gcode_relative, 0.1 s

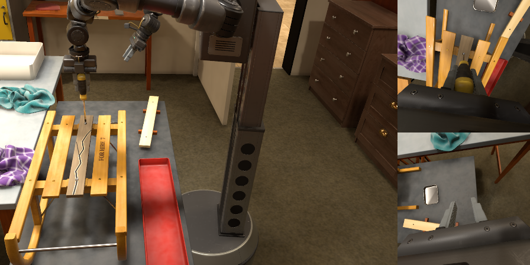R 479 -340 995, 55 17 -82, 30 -95 1, 34. L 555 193 1081, 0 0 -100, -99 -17 0, 29. Base. Camera 179 1481 1744, -5 -84 -54, -100 0 8

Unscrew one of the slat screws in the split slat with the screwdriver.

T2 G91 G1 X0.3 Y0.1 Z-1.5 A0.0 B0.0 C-6.6 S0.2
